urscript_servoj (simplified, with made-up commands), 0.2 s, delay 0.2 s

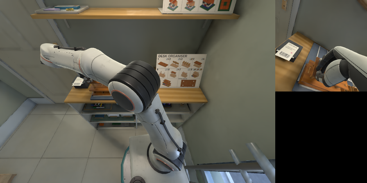R joints -51 23 78 -60 80 56, 562 437 194, 0 0 -100, 96 -28 0, 8, tips 21 51 177, 34 79 178, 9 82 178, -15 61 80, -31 59 72. Torso joints 393. Base. Camera 17 149 655, 64 -8 -77, -12 -99 0
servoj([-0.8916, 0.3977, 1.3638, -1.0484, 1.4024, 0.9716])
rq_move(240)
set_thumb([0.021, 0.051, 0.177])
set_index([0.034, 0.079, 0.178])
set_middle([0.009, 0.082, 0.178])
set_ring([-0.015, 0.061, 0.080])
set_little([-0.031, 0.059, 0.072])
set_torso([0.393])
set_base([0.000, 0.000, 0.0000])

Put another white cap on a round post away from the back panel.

rq_move(229)
set_thumb([0.021, 0.048, 0.177])
set_index([0.034, 0.082, 0.178])
set_middle([0.009, 0.085, 0.179])
set_ring([-0.015, 0.060, 0.080])
set_little([-0.030, 0.059, 0.072])
